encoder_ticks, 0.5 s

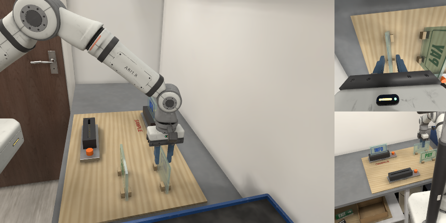R joints 4 47 80 0 53 78, 694 -45 96, 0 0 -100, -99 -15 0, 32. Torso joints 559. Base. Camera 584 -634 576, 16 88 -45, 99 -14 8
2094,2582,2962,2046,2647,2930,32,559,0,0,2048

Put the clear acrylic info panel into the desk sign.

2093,2584,2962,2045,2646,2931,0,559,0,0,2048
